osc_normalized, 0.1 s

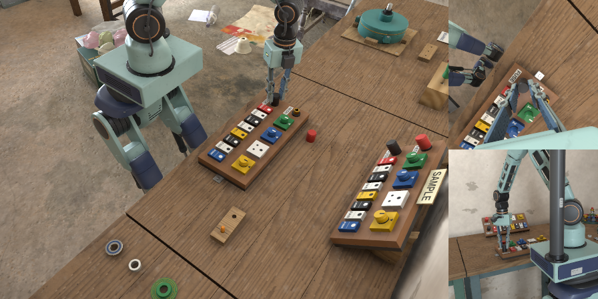R 365 209 73, 0 0 -100, 58 81 0, 26. Base. Camera 770 -602 777, -41 54 -74, 79 61 2

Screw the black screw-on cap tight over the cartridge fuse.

[-0.003, 0.004, 0.001, 0.000, 0.000, -0.251, 0.77, 0.000, 0.000, 0.000]
